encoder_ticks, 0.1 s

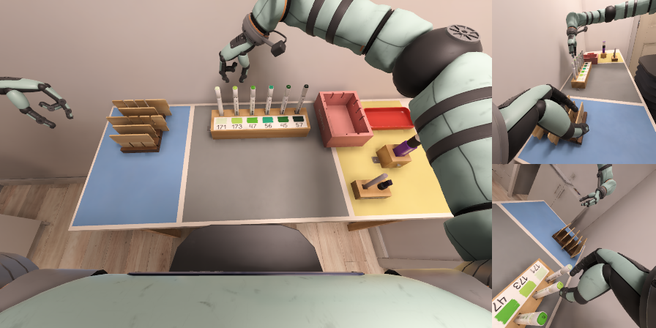R joints 91 31 -72 64 -86 72 114, 557 34 192, 0 1 -100, -1 100 1, 15, tips 13 20 104, 13 59 105, 5 36 62. L joints 99 94 -120 75 -42 94 87, 408 439 205, -44 -36 -82, -64 77 1, 15, tips 13 -20 104, 13 -59 105, 6 -36 62. Torso joints 248. Base. Head 0 57. Camera 123 2 552, 43 0 -90, 0 -100 0
3085,2399,1234,2781,1072,2870,3344,15,13,20,104,13,59,105,5,36,62,3169,3121,685,2904,1571,3119,3040,15,13,-20,104,13,-59,105,6,-36,62,248,0,0,2048,2048,2699

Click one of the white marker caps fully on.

3085,2399,1234,2781,1072,2870,3345,15,26,24,104,13,66,105,5,36,67,3169,3121,685,2905,1571,3119,3040,16,13,-20,104,13,-59,106,6,-37,62,248,0,0,2048,2048,2699
